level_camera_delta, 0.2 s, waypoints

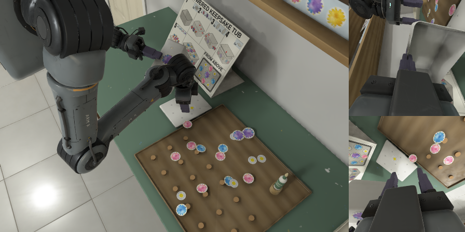R 34 767 625, 10 98 18, -13 19 -97, 55. L -70 702 803, 88 5 -48, 9 96 27, 2. Base. Camera 923, -1 81 59, 100 1 0

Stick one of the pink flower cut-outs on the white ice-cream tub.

R506556498484506510500 L501500500500500500499 B500500500
